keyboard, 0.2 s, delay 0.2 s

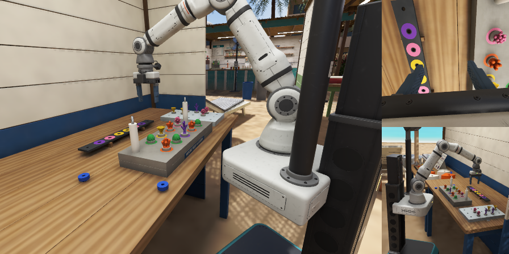R -197 144 868, 0 100 0, 92 0 -40, 75. Base. Camera 314, -1 31 95, 100 2 0

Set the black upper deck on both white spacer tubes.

> a35 f25 s11
